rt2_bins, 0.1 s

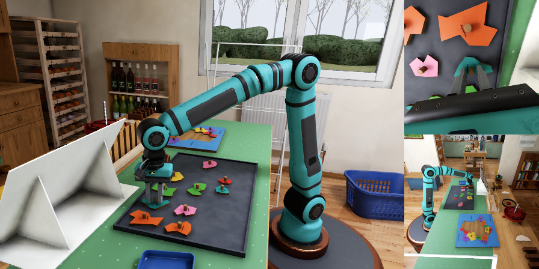R 618 374 32, 0 0 -100, 99 12 0, 24. Camera 349 1089 527, 16 -93 -33, -98 -18 4

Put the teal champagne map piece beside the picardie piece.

0 128 128 128 128 127 128 254
